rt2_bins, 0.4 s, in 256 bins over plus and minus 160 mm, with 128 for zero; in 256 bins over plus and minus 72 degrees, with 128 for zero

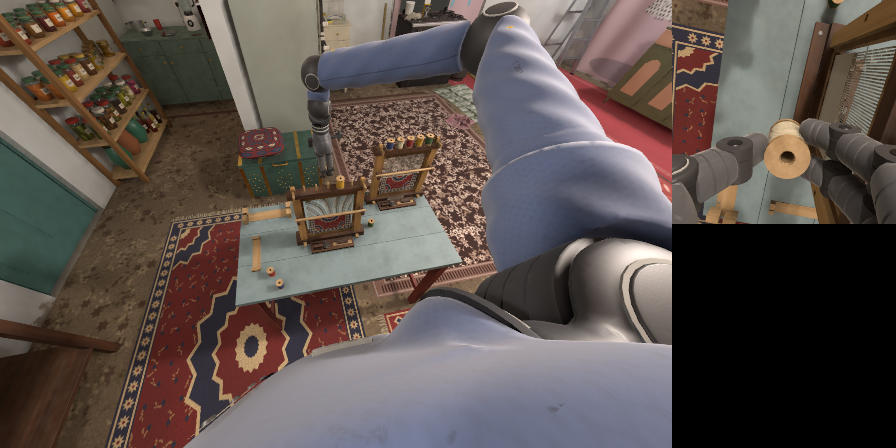R 827 -278 371, 1 0 -100, -100 7 -1, 21, tips 0 -23 177, 15 21 178, -15 20 178. Base. Head -23 53. Camera 126 -37 995, 54 -23 -81, -40 -92 0

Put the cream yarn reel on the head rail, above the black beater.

0 82 164 169 129 128 117 245 128 128 128 128 128 128 128 128 128 128 128 128 128 128
